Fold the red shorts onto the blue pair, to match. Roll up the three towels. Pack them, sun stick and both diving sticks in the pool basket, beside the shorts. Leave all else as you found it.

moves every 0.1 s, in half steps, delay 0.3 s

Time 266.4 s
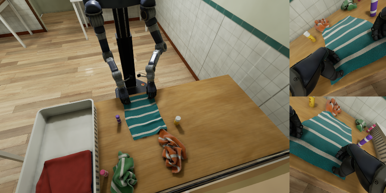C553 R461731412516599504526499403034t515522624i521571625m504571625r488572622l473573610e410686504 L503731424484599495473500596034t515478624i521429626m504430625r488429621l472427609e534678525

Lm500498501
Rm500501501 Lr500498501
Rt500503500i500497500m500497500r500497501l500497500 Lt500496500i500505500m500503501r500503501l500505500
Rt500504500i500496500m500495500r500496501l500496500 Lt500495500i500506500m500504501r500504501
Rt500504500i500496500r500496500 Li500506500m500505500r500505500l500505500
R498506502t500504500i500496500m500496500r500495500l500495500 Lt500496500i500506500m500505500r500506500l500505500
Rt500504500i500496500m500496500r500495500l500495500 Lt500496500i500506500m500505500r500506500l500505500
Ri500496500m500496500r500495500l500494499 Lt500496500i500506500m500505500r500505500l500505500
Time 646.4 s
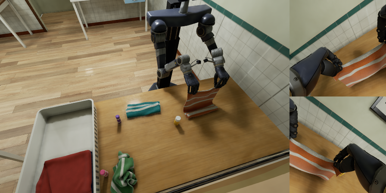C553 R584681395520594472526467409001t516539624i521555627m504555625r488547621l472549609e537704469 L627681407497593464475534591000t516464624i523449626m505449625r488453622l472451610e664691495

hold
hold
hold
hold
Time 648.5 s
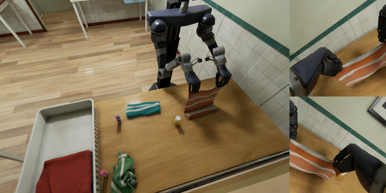C553 R584677394521593470525466409001t516539624i521555627m504555625r488547621l472549609e538702466 L628677406497593464475534591000t516464624i523449626m505449625r488453622l472451610e664688492

B503500500
B513500500
B526500500
B536499500
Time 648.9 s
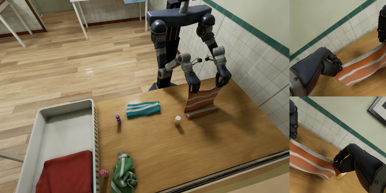C553 R584677394521593470525466409001t516539624i521555627m504555625r488547621l472549609e538702466 L628677406497593464475534591000t516464624i523449626m505449625r488453622l472451610e664688492

B542499500
B543500500
B538500500
B528499500
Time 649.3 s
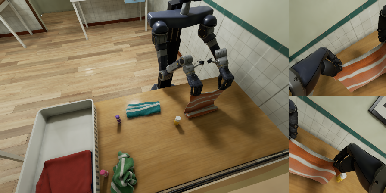C553 R587677382521593470525466409001t516539624i521555627m504555625r488547621l472549609e542702452 L631677394497593464475534591000t516464624i523449626m505449625r488453622l472451610e668688478

B515499500
R496494509
hold
hold
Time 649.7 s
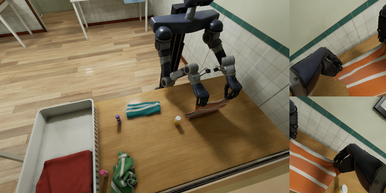C553 R591677366521593471525466409001t516539624i521555627m504555625r488547621l472549609e545702440 L635677378497593465475534591000t516464624i523449626m505449625r488453622l472451610e671688465

hold
hold
hold
hold
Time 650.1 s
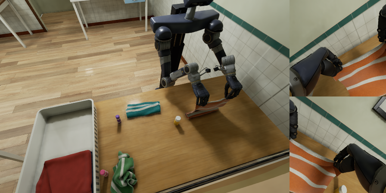C553 R591676368521593470525465410001t516539624i521555627m504555625r488547621l472549609e545702440 L635676380497593464475534591000t516464624i523449626m505449625r488453622l472451610e671688466

hold
L499498504
hold
hold
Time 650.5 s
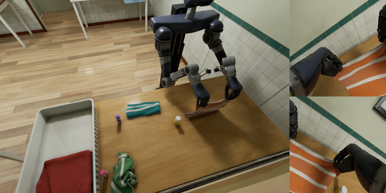C553 R591677367521593470525466409001t516539624i521555627m504555625r488547621l472549609e545702440 L635677379497593464475534591000t516464624i523449626m505449625r488453622l472451610e671688466

hold
hold
hold
hold
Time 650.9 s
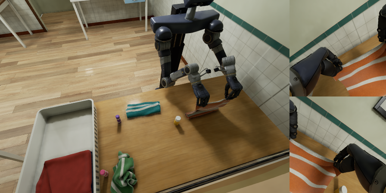C553 R591677367521593470525466409001t516539624i521555627m504555625r488547621l472549609e545702440 L635677379497593464475534591000t516464624i523449626m505449625r488453622l472451610e671688466

hold
hold
hold
hold
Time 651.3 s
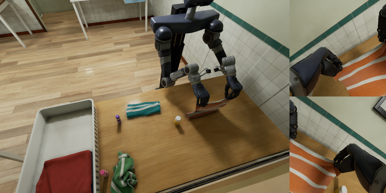C553 R591677367521593470525466409001t516539624i521555627m504555625r488547621l472549609e545702440 L635677379497593464475534591000t516464624i523449626m505449625r488453622l472451610e671688466

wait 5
R500498500 L500498500
R502502489 L502502489
R506506480498500498500 L506506480498500498500
R509508474 L509508476496500499500
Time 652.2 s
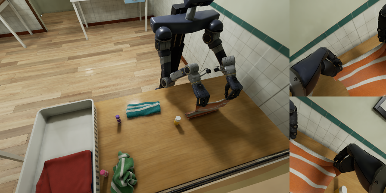C553 R591677367521593470525466409001t516539624i521555627m504555625r488547621l472549609e545702440 L635677379497593464475534591000t516464624i523449626m505449625r488453622l472451610e671688466

R509508474498500500500 L509510476
R507508476496500501500 L507510476498500498500
R505512476 L505510476496500499500
R505514476498500498500 L505512476
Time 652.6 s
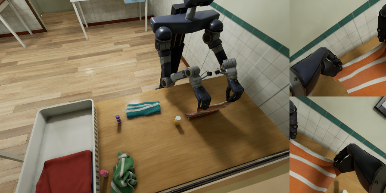C553 R593679361521593469525465410001t516539624i521555627m504555625r488547621l472549609e546701439 L637679373497593463475535590000t516464624i523449626m505449625r488453622l472451610e671688465

R507512476 L507514476498500498500
R507514476498500498500 L507514476496500499500
R505518476496500499500 L505516476
R505520476 L505520476
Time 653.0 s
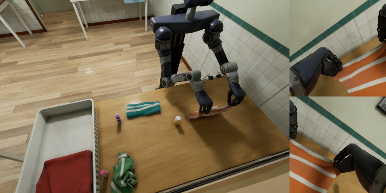C553 R595682355522592468525463410001t516539624i521555627m504555625r488547621l472549609e545701438 L639682367498592461476537590000t517464624i523449626m505449625r488453622l472451610e670689465

R505520476498500498500 L507520476498498498500
R505522476496500499500 L507522476496500499500e500500500
R505526476 L506524478496500499500
R506526478 L506526480
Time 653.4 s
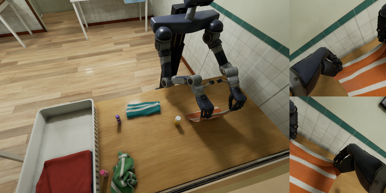C553 R596686349522591466525461411001t516539624i521555627m504555625r488547621l472549609e545701438 L640686361499592460475539589000t517464624i523449626m505449625r488453622l472451610e669689465

R504528481498500498500 L504530481498500498500
R504532483496500499500 L504532481496500499500
R504536483496500499500 L504534483
R504538483 L504538483496500501500
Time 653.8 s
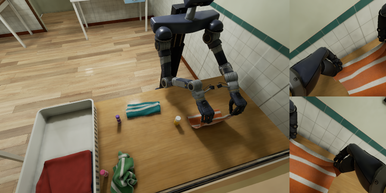C553 R598692344523591465524460412001t516539624i522555627m504555625r488547621l472549609e545702439 L642692356499591458476541588000t517464624i523449626m505449625r488453622l472451610e668690465

R504540483498500498500 L505540485
R503540485496500499500 L505540487498500498500
R504540489 L503540487
R504540489 L502542489498500498500
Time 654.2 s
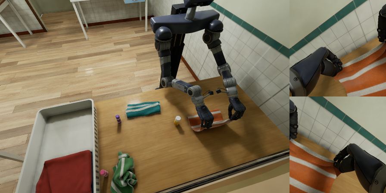C553 R599701339523590463524458413001t516539624i522555627m504555625r488547621l472549609e544703440 L643701352499590456476542587000t517464624i523448626m505449625r488452622l472451610e666693466

R502542491498500498500 L502542491496500499500e495506503
R500542492 L502542491
R501542494 L503542493
R501540494498500500500 L501540494498500500500
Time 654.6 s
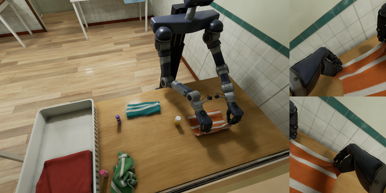C553 R600711336524589461524456414001t516539624i522555627m504555625r488547621l472549609e544704442 L644711348500589454476544587000t517464624i523448626m505449625r488452622l472451610e664695467

R501538494 L503536493
R501534496 L501532496500500500500
R501530496 L501530496
R501528496502502500500 L501528496
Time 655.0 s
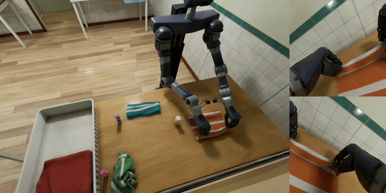C553 R600720334523589460524455414001t516539624i522555627m504555625r488547621l472549609e543705443 L644720346500589454476545586000t517464624i523448626m505449625r488452622l472451610e662696468

R502524498 L500524498502500500500
R500512500 L500512500
L500502502
hold
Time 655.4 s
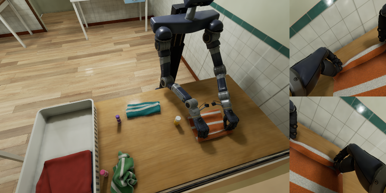C553 R601727333523589461523456413001t516539624i522555627m504555625r488547621l472549609e544705443 L645727345500589455476544587000t517464624i523448626m505449625r488452622l472451610e660697467

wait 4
R500498502t503527488i498481492m501493497r500502501l500502501 L498498500500500502500t502471487i497517492m499507496r500499500l500498500
R500498502502498502500t501510495i499498498m500504499r500508501l498509502 Lt500489495i498500499m499495499r500493500l498490501
R500498500t499487500i500514499m500515500r499524501l499524501 Lt499512500i500482501m499484500r499473502l498478501
Rt499477501i500520499m500518500r499527500l500526499 L500498502502500500500t500522501i502477499m500480500r499472501l501473499
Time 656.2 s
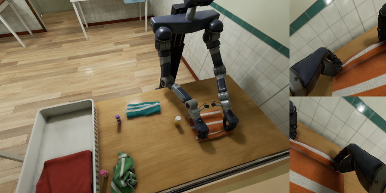C553 R601727333523589461523456413001t516539624i522555627m504556625r488547622l472549609e544705443 L645727345500589455476544587000t516464624i522448626m505449625r488452622l472451610e660697467

Rt499475501i500519499m500517500r500519500l502518498 L500496502t500523501i501478499m500485500r501483499
R500496502t500486500i500511499m500509500r501509499l502508499 Lt500512500i500489499m500488500r501493498
R500494502502500500500t500496500l501503500 L500496502500500502500l500497500
R500492502504500501500i500501500l500502500 L500492500502500502500l500499500
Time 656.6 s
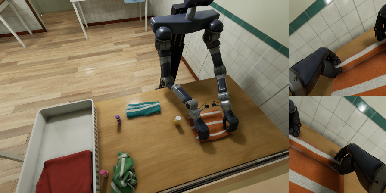C553 R601727333523590462525457413032t515524624i521570626m504571625r487572623l471574610e544704442 L645727345499590456476543587032t515477625i521429626m504432625r487426623l471426610e660696467

R498486500504500501500 L500486500504500501500t500499500
R498480502506500501500 L498478502506500501500t500499500
R498474502509500502500 L499474504509500502500
R497470507511500504500 L497472507511500504500
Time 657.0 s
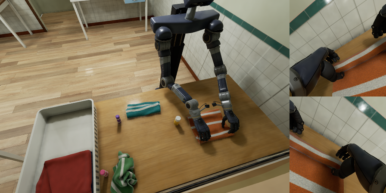C553 R601726333523591464525459412046t515516624i521577625m504577625r488577622l472580610e544704441 L645726345499590457476541588046t515484624i521423626m504423625r488423622l472421609e661695466

R494468518513500505500 L496468517513500503500e515478486
R490466531515500505500 L492466530517500504500
R489470541517500504500 L489468541519500504500
R487476546519500504500 L486476548517500504500
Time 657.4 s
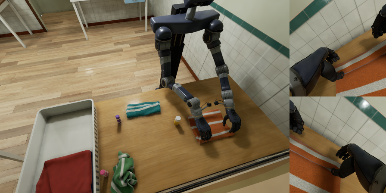C553 R601721334521593471525466409046t515516624i521577625m504577625r488577622l472580609e545701439 L644721346497593464475534591046t515483624i521423626m504423625r488423622l472421609e664692463

R486486548517500504500 L486486548517500504500
R486494550518500506500 L486494550518500506500
R485498552518500506500 L487496552517500504500
R485496554517500504500 L485496554517500504500e508502508
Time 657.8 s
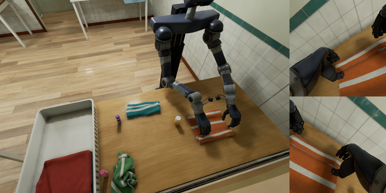C553 R598715343518597483526479406046t515516624i521577625m504577625r488577622l472580609e545702439 L642715356494597476474521594046t515483624i521423626m504423625r488423622l472421609e666691464

R485498554517500504500 L483498555517500504500e510502508
R487498552515498505500 L485498552517500504500
R488500548515498505500 L486500548515500505500
R487502544515500505500 L489502543515500505500
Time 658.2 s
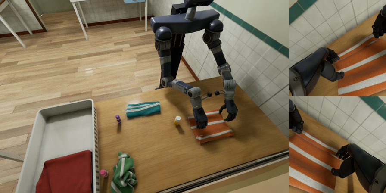C553 R594715355514599496526493404046t515516624i521577625m504577625r488577622l472580609e544704441 L639714367490599489473508596046t515483624i521423626m504423625r488423622l472421609e668692467

R488506539515500505500 L490506539515502505500
R491508535515500503500 L489508535515502503500
R491512533515500503500 L491512533515500503500
R492514528515500505500 L492514528515500503500
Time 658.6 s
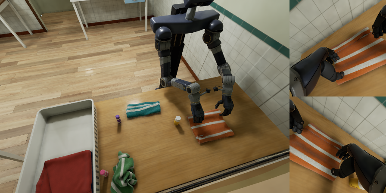C553 R591715366510599507527504404046t515516624i521577625m504577625r488577622l472580609e544705443 L636715378486599501473495596046t515483624i521423626m504423625r488423622l472421609e668694469

R496508517 L494508518509500502500
hold
R498500502
hold
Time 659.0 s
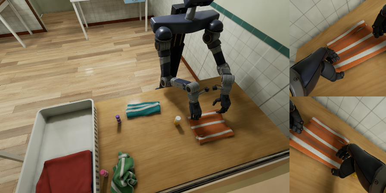C553 R590718373507598518527516405046t515516624i521577625m504577625r488577622l472580609e544705444 L634718385484598511474485595046t515483624i521423626m504423625r488423622l472421609e667695470

hold
hold
R503508487500502498500 L505510485498500502500
R507520474501502494500 L510522471
R507524474501502494500 L512524469499502504500
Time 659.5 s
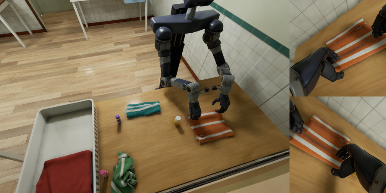C553 R590718373507598518527516405046t515516624i521577625m504577625r488577622l472580609e544706444 L634718385484598512474484595046t515483624i521423626m504423625r488423622l472421609e667694469

R506520478499504494500 L509520476497502505500
R503518487499504494500 L503518487497500503500
R499518496 L501518496497500503500
R498516500 L500516500
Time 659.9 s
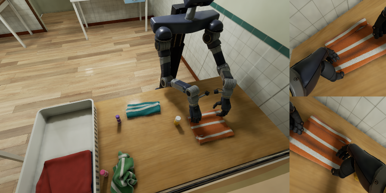C553 R591723367512598519525515404046t515516624i521577625m504577625r488577622l472580609e544705443 L636723378481597511475484596046t515483624i521423626m504423625r488423622l472421609e666694468

R500516502 L500516502e503500503
R500516502 L498516502
R498512502 L500512502
R498506502 L498508502
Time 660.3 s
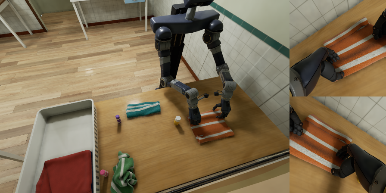C553 R592727366513597518525515404046t515516624i521577625m504577625r488577622l472580609e544706444 L636727378479597510476485596046t515483624i521423626m504423625r488423622l472421609e666695469

hold
hold
hold
hold
